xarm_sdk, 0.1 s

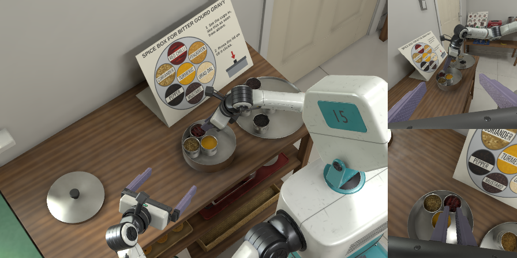R 582 68 114, 39 22 -89, 48 -88 0, 16. L 365 332 322, 45 -77 -44, -85 -52 4, 128. Base. Camera -332 661 1785, 46 -27 -84, -54 -84 -2
right.set_servo_cartesian([582.3, 68.4, 113.5, -179.8, -26.8, 28.5])
right.set_gripper_position(108)
left.set_servo_cartesian([365.0, 331.6, 322.4, 174.2, -63.6, -53.2])
left.set_gripper_position(850)
base.move(0.0, 0.0, 0.0)

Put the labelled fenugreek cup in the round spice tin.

right.set_servo_cartesian([587.4, 20.5, 113.5, -179.8, -26.8, 24.5])
left.set_servo_cartesian([365.1, 331.6, 322.3, 174.3, -63.5, -53.2])
base.move(-0.2, 0.0, 0.0)
